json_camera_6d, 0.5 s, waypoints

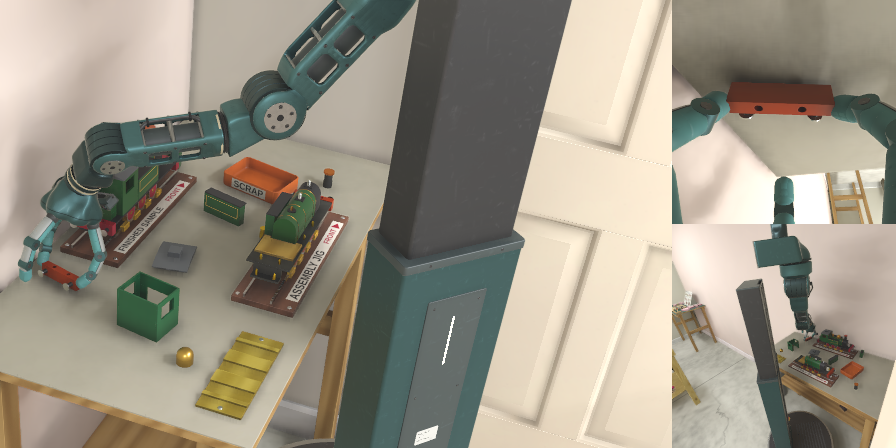R -462 75 1626, -33 93 17, 52 33 -79, 92, tips 0 -54 153, 42 24 153, -52 30 153. Base. Camera 1013, 12 -84 -52
{"arm": {"position": [-0.462, 0.075, 1.626], "rotation": [0.790, 0.172, 0.589, 0.516, 0.331, -0.790], "gripper": 0.092, "thumb": [0.000, -0.054, 0.153], "index": [0.042, 0.024, 0.153], "middle": [-0.052, 0.030, 0.153]}, "base": [0.000, 0.000, 0.000]}

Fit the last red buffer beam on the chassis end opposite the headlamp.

{"arm": {"position": [-0.420, 0.030, 1.598], "rotation": [0.766, 0.125, 0.630, 0.543, 0.397, -0.740], "gripper": 0.077, "thumb": [0.000, -0.042, 0.152], "index": [0.026, 0.015, 0.150], "middle": [-0.052, 0.030, 0.153]}, "base": [0.000, 0.000, 0.000]}
